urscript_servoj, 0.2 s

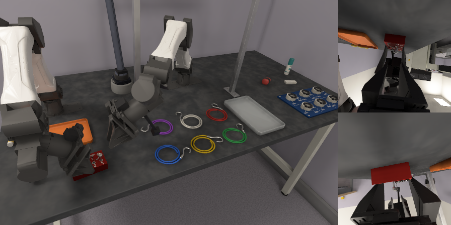R joints -9 26 103 64 40 -107, 399 -253 18, -2 77 -63, -100 -3 0, 60. L joints 45 45 64 27 48 -36, 409 -176 86, -10 -84 -54, 99 -13 2, 30. Camera 891 -290 556, -68 43 -59, 49 87 7
servoj([-0.1645, 0.4582, 1.8039, 1.1130, 0.7068, -1.8694]) # right
rq_move(51) # right
servoj([0.7777, 0.7832, 1.1208, 0.4741, 0.8425, -0.6270]) # left
rq_move(152) # left

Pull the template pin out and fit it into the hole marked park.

rq_move(86) # right
servoj([0.7793, 0.7980, 1.1051, 0.4732, 0.8425, -0.6251]) # left
